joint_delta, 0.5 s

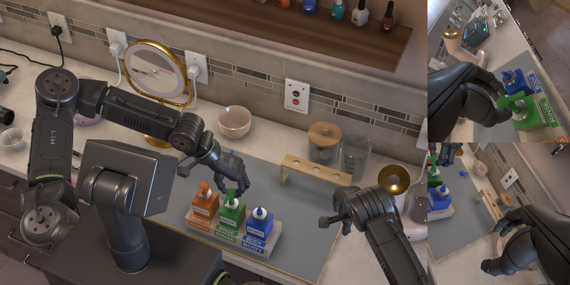R joints 141 90 -124 136 92 -67 18, 393 -271 1134, 0 1 -100, 87 50 1, 46, tips 12 10 104, 20 68 105, 5 69 106, -8 34 55, -18 33 50. L joints 108 36 -114 118 95 -35 3, 424 6 1039, -1 0 -100, -24 97 0, 17, tips 13 -23 104, 20 -54 105, 5 -53 105, -9 -35 47, -18 -34 43. Torso joints 775. Base. Camera -331 -415 2192, 57 34 -75, 46 -89 -6

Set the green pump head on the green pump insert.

R500500500500500500500499t500500500i501500500m500500500r500500500l500500500 L487498491498480510506485t501489497i499506498m500504498r500500500l500500500 B500500500
